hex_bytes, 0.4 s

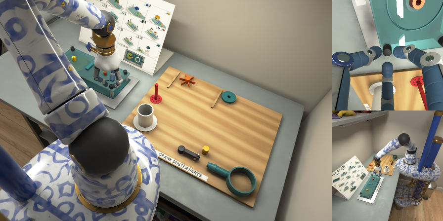R -157 696 659, 0 100 0, 92 0 39, 21, tips 0 -19 147, 16 9 147, -16 9 147. Base. Camera 785, 6 79 61, 100 -7 0

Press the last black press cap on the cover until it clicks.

8087ED81680680E801F658008598017BA7D180284D7D1802800800800
